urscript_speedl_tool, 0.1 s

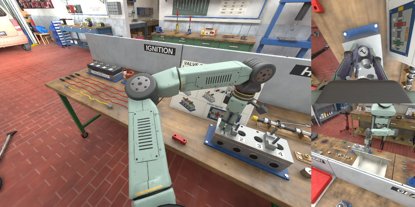R 314 394 361, 0 100 0, 70 0 71, 28. Base. Head 18 38. Camera 504, 0 62 79, 100 0 0

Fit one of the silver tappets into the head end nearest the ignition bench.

speedl(in_tool([0.001, -0.001, 0.006, 0.00, 0.00, 0.00]), a=5)
rq_move(252)
set_base([0.000, 0.000, 0.00])
set_head([0.00, 0.00])
